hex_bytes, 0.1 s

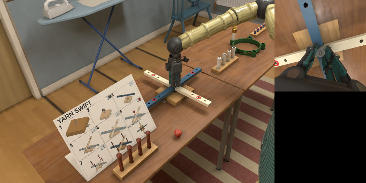R 133 876 1188, -2 100 0, 18 0 -98, 25. Base. Camera 959, -5 61 79, 100 9 0

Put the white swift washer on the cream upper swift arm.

800807801800800800950800800800
